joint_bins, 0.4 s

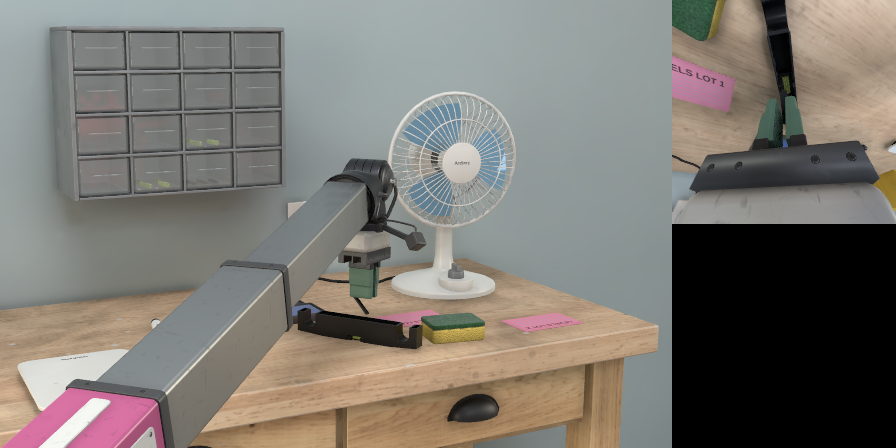R joints 1 101 300 320 1 -105 -83, 1065 -24 965, -6 1 -100, -99 15 6, 8. Camera -470 -500 1373, 93 32 -18, 32 -95 0

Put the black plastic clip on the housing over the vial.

128 124 135 135 130 106 119 18
